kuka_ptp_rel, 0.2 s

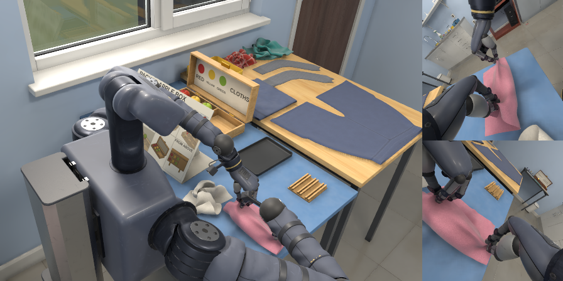R joints 67 49 -89 122 -146 71 -107, 485 -136 55, 0 -1 -100, 99 17 -1, 0, tips 13 37 124, 24 48 125, 6 50 125, -10 43 56, -22 42 51. L joints 86 36 -107 106 78 -35 5, 482 26 60, 0 0 -100, -36 93 0, 0, tips 13 -40 125, 23 -48 125, 6 -51 125, -10 -43 56, -22 -42 51. Torso joints 638. Base. Camera -279 -627 1061, 54 59 -60, 77 -63 7

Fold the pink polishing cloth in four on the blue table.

R: PTP_REL {A1 0.37, A2 -1.14, A3 0.17, A4 -2.61, A5 1.11, A6 -1.19, A7 -1.41}
L: PTP_REL {A1 0.38, A2 -0.78, A3 -0.71, A4 -3.39, A5 6.05, A6 0.96, A7 -7.40}
SET_torso({t1 -2.1})
